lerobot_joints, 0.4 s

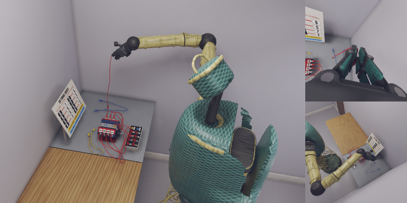R joints 148 69 36 108 68 61 41, 792 -554 540, 66 -26 -70, -10 -96 27, 9. Torso joints 821. Base. Camera 56 934 1534, 21 -73 -65, -94 -34 8
{"j1.pos": 147.6, "j2.pos": 68.9, "j3.pos": 35.7, "j4.pos": 108.4, "j5.pos": 67.6, "j6.pos": 60.6, "j7.pos": 41.4, "grip.pos": 8, "t1.pos": 820.9, "forward.pos": 0.0, "left.pos": 0.0, "turn_left.pos": 0.0}

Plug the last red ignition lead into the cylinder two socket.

{"j1.pos": 148.7, "j2.pos": 69.4, "j3.pos": 35.6, "j4.pos": 109.3, "j5.pos": 68.2, "j6.pos": 64.1, "j7.pos": 45.6, "grip.pos": 0, "t1.pos": 820.9, "forward.pos": 0.0, "left.pos": 0.0, "turn_left.pos": 0.0}
